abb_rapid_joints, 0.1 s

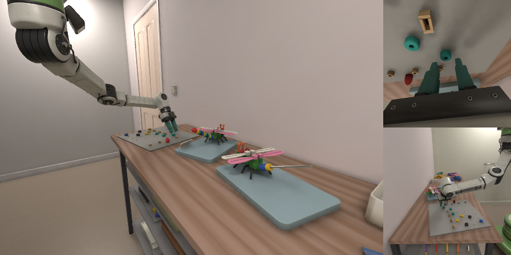R joints -41 60 76 50 -86 -78 86, 921 12 48, 1 -47 -88, 100 2 0, 33. Torso joints 516. Base. Camera 154 -775 325, 75 62 -23, 64 -77 -1
MoveAbsJ [-41.0,59.9,75.9,50.1,-86.4,-77.7,86.3], vmax, fine, tool0;
g_MoveTo 33.2;
Set_torso [516.5];
Set_base [0.0,0.0,0.0];

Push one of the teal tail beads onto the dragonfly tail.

MoveAbsJ [-40.3,58.9,75.7,48.2,-85.9,-76.7,87.8], vmax, fine, tool0;
